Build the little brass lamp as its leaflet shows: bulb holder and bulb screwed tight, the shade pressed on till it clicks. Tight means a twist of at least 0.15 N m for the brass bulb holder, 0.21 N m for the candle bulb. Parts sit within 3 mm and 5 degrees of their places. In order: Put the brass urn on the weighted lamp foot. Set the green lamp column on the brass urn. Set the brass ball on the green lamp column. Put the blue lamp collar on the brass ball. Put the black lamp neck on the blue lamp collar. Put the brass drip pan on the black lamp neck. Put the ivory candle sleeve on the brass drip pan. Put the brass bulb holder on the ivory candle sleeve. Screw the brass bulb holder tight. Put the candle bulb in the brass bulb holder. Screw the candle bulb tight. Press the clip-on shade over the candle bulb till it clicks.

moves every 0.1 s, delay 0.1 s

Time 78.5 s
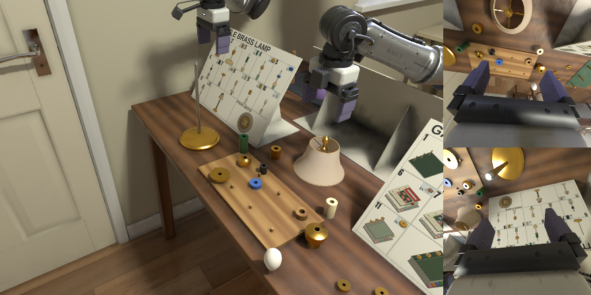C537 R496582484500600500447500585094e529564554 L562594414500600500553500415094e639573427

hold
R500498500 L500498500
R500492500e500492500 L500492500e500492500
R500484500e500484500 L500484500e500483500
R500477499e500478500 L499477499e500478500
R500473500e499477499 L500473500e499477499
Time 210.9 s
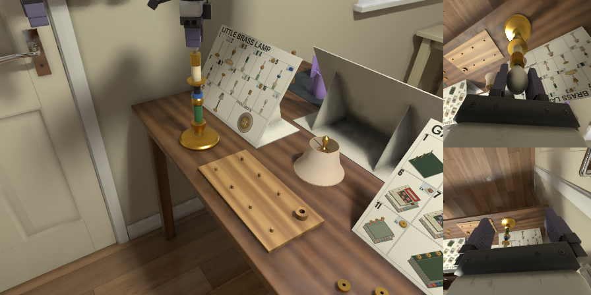C537 R391555454500600500447500585094e440522518 L484574469500600500519500598034e496494396

L500502500501557500500
L500502500501553500500
L500502500500535500500
hold
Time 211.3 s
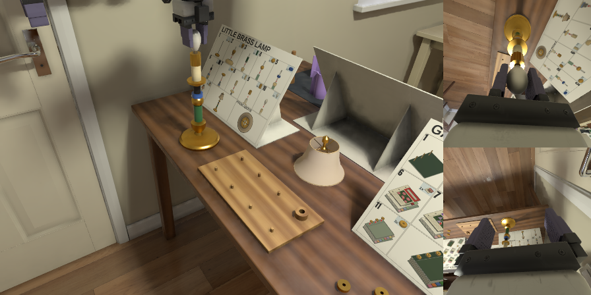C537 R391555454500600500447500585094e440522518 L484575469500600500582500558034e492486400

hold
hold
L500502500500501500514
L500502500500501500510
hold
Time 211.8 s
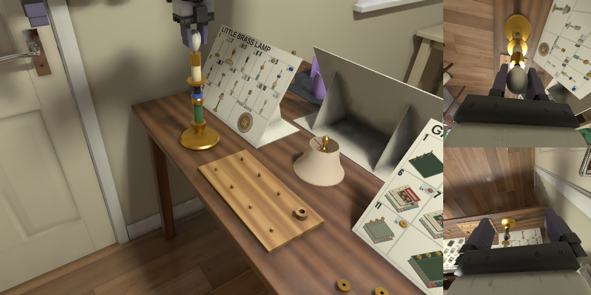C537 R391555454500600500447500585094e440522518 L484575469500600500585500553035e492485401

hold
L500500500500488500500
L500500500500467500500
L500500500500451500500
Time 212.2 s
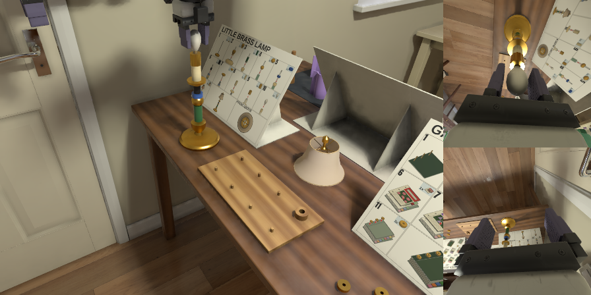C537 R391555454500600500447500585094e440522518 L484575469500600500578500562044e492486400

L501500501501446500500
L500500500500446500500e509518491
L500500500500446500500
R500500500 L500500500500446500500
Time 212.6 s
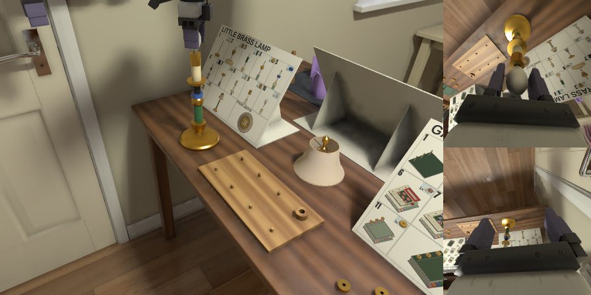C537 R391555454500600500447500585094e440522518 L484575469500600500513500599044e496493396

L500500500500445500500
L500500500500445500500
L500501500500446500500
L501501500500446500500
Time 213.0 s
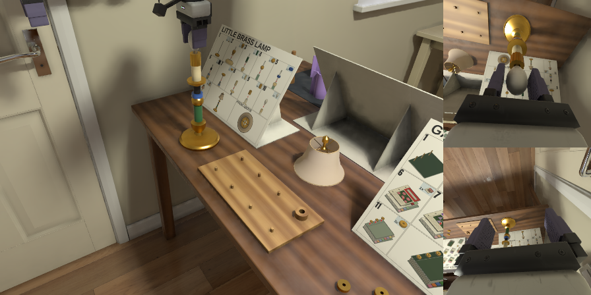C537 R391555454500600500447500585094e440522518 L484575469500600500439500579044e500502394

L500501500500446500500e512521498
L500500500500445500500
L500500500500445500500
L500500500500446500500
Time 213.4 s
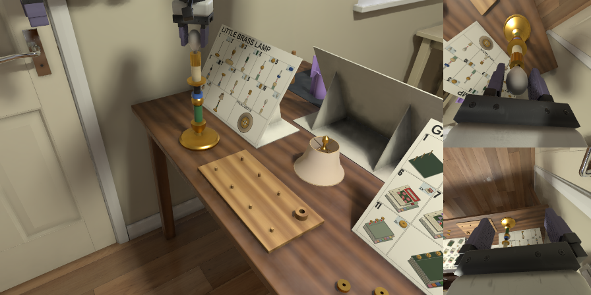C537 R391555454500600500447500585094e440522518 L484575469500600500401500512044e506512392

L500500500500446500500
L500500500499446500500
L501501500500446500500
L500501501500446500500e515522505
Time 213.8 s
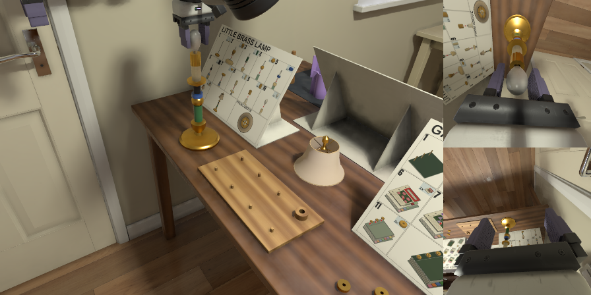C537 R391555454500600500447500585094e440522518 L484575469500600500421500439044e513522393

L500500500500445500500
L499500500500445500500
L500500500500446500500
L501501500500446500500
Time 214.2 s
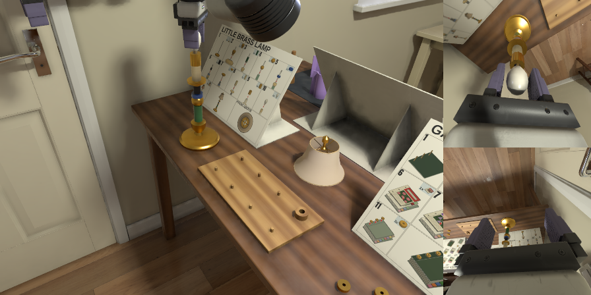C537 R391555454500600500447500585094e439522518 L484575469500600501488501401044e520532396

L500500501500446500500e519522514
L500500501500446500500
L500500500499446500500e519519516
L501501500499446500500e513513511
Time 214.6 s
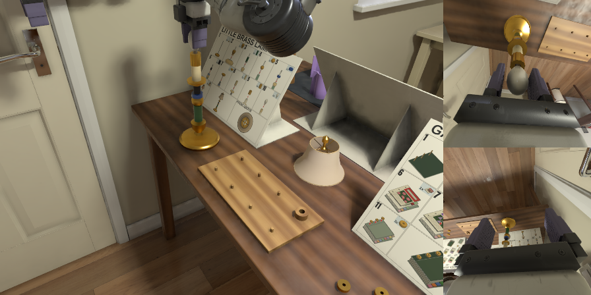C537 R391555454500600500447500585094e439522518 L484575470500600501561500421044e528541401

L500500500500446500500e505505505
L499500500500457500500e502502502
L500500500500478500500
hold
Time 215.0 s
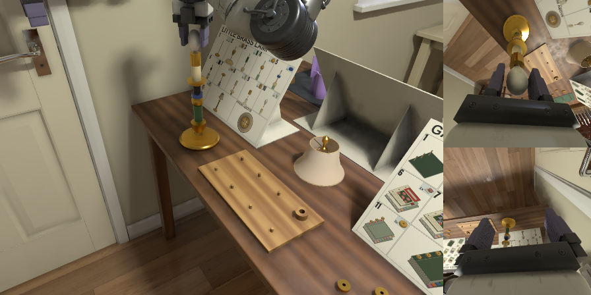C537 R391555454500600500447500585094e440522518 L484575469500600500597500476044e532545405

L500500500
hold
hold
L500500500500500500485
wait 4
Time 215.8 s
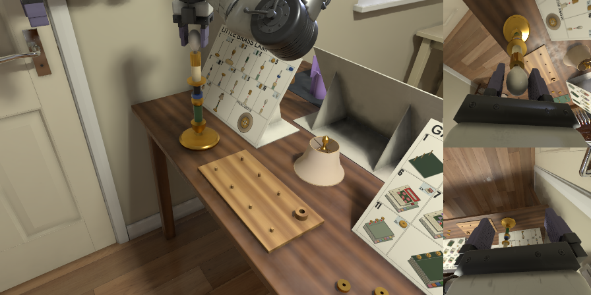C537 R391555454500600500447500585094e440522518 L484575469500600500597500477044e532545405

hold
hold
L500500500500500500492
L500500500500503500492
L500500500500522500500
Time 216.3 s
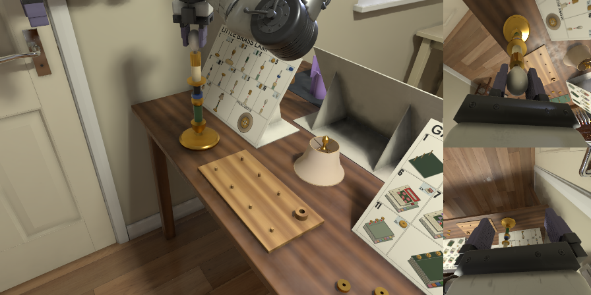C537 R391555454500600500447500585094e440522518 L484575469500600500597500477034e532545405

L500500500500542500500
L500500500500552500500e478477482
L500500500500554500500
L500500500500554500500
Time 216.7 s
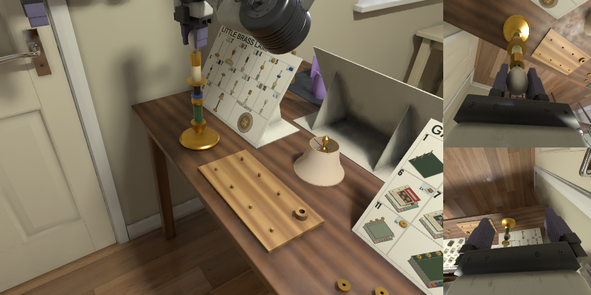C537 R391555454500600500447500585094e440522518 L484575469500600500568500427034e526539400

L500500500500554500500
L500500500500555500500e480475489
L500500500500555500500
L500500500500554500500
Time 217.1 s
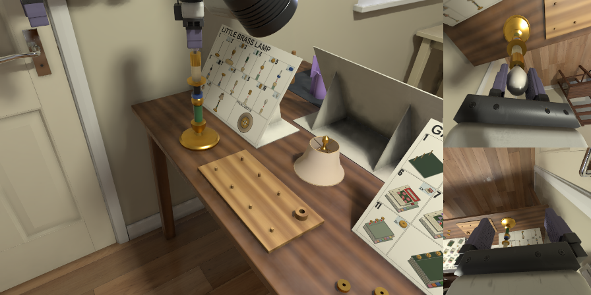C537 R391555454500600500447500585094e440522518 L484575469500600500496500400034e518529395

L500500501500554500500
L500500501500554500500e482474496
L500500501501555500500
L500500500501555500500
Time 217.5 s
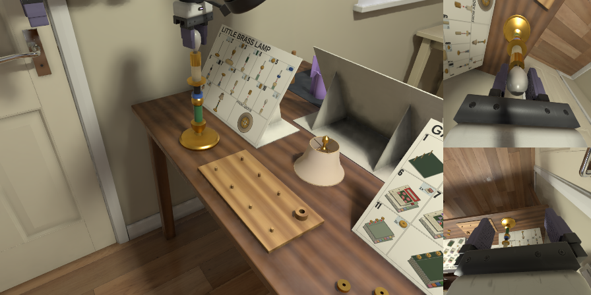C537 R391555454500600500447500585094e439522518 L484575469500600500427500432034e511519393

L500500500500554500500
L500500500500554500500
L500500500500555500500
L500500500500555500500
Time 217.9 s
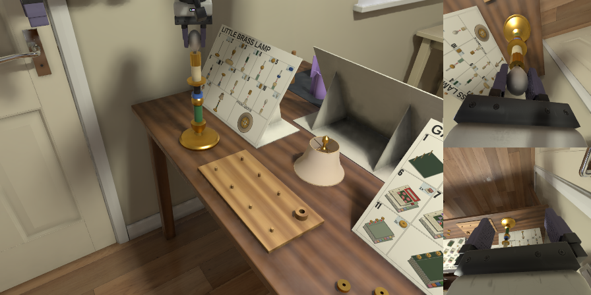C537 R391555454500600500447500585094e440522518 L484575469500600501400500503034e505510392

L500500500500554500500e485475506
L500500500499554500500
L500500500499555500500
L500500500500555500500
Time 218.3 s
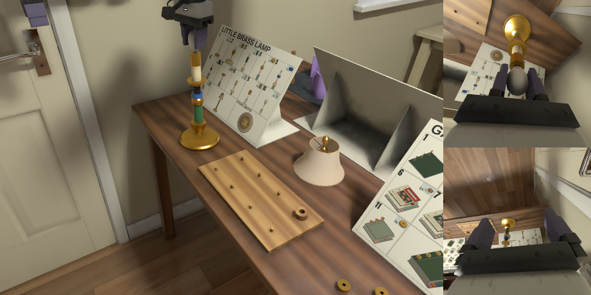C537 R391555454500600500447500585094e439523518 L484575469500600500432500573034e499500394

L500500500500554500500
L500500500500554500500
L500500500500554500500
L500500500500555500500
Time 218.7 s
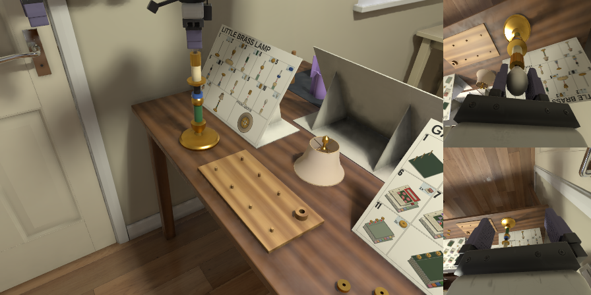C537 R391555454500600500447500585094e439522518 L484575469500600500503500600034e495491397

L500500500500555500500
L500500500500555500500
L500500500500551500500e497492504
L500500500500532500500
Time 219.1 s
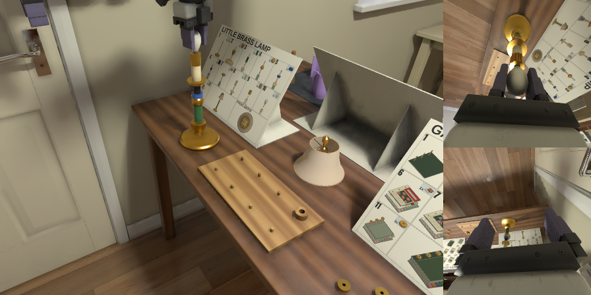C537 R391555454500600500447500585094e439522518 L484576469500600500573500568034e491484402

L500500500500512501500
L500500500500502500500
hold
hold
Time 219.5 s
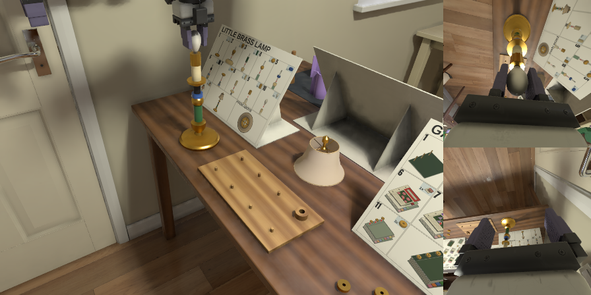C537 R391555454500600500447500585094e440522518 L484576469500600500585500553034e491483402

L500500500500500500515
L500500500500500500510
hold
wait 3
L500500500500496500500
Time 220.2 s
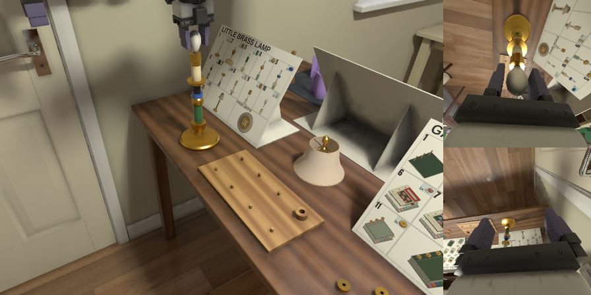C537 R391555454500600500447500585094e440522518 L484576469500600500585500553044e491483402

L500500500500479500500
L500500500500459500500
L500500500500449500500
L500500500500447500500
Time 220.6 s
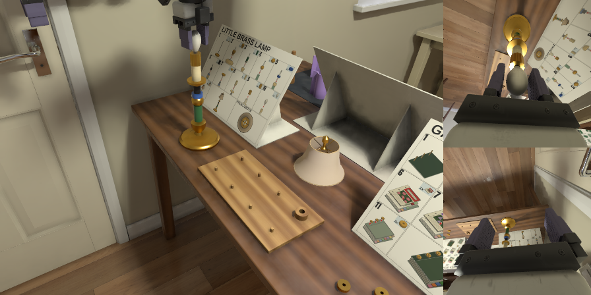C537 R391555454500600500447500585094e440522518 L484576470500600500566500575044e492486400

L500500500500446500500
L500500500500446500500
L500500500500446500500
L500500500499447500500
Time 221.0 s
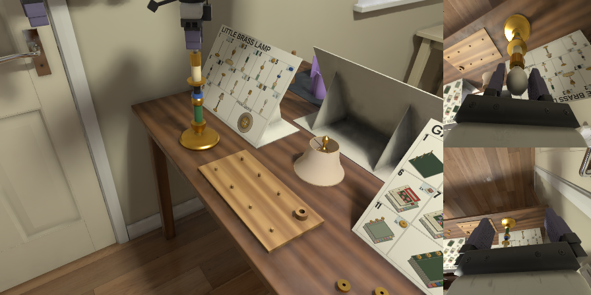C537 R391555454500600500447500585094e440522518 L484575469500600501495500600044e496495396

L500501500499447500500
L500501500500446500500
L500500500500446501500
L501500500500446500500
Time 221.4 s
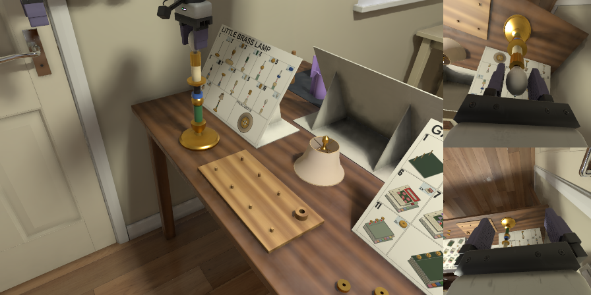C537 R391555454500600500447500585094e440522518 L484576469500600500427500568044e501504393

L500500501500447500500
L500501500500447500500
L500500500500447500500
L500500500500446500500
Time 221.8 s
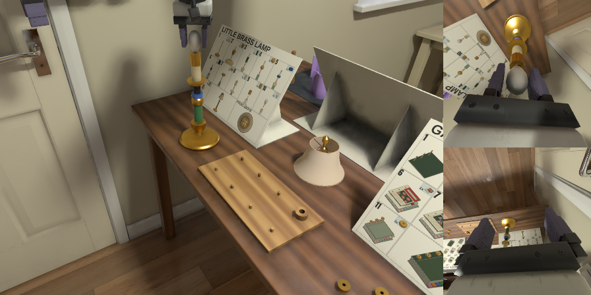C537 R391555454500600500447500585094e440522518 L484575469500600500400500497044e507514392

L500500500500446500500
L501501500500447500500
L501501501500447500500e515521505
L500500501499447500500
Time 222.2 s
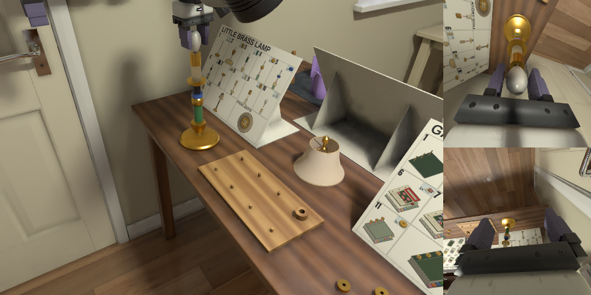C537 R391555454500600500447500585094e440522518 L484575469500600501430501428044e514524393

L499500500499446500500
L500500500500446500500
L501501500500447500500
L500500500500447500500
